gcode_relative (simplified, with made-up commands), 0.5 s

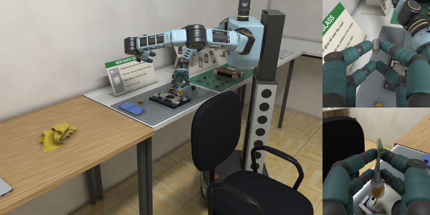R 376 221 120, -1 98 -17, 100 1 0, 0, tips 19 -4 129, 19 9 129, -19 13 129, -19 -10 129. L 553 172 240, -24 -84 -48, -94 33 -11, 10, tips 18 13 130, 19 -13 131, -19 -6 131, -19 5 131. Base. Camera 301 1733 685, 11 -90 -43, -99 -12 0

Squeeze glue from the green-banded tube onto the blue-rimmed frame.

T1 G91 G1 X6.0 Y6.6 Z-0.1
T2 G91 G1 X0.0 Y0.0 Z0.0 A0.0 B0.0 C0.0 S0.0
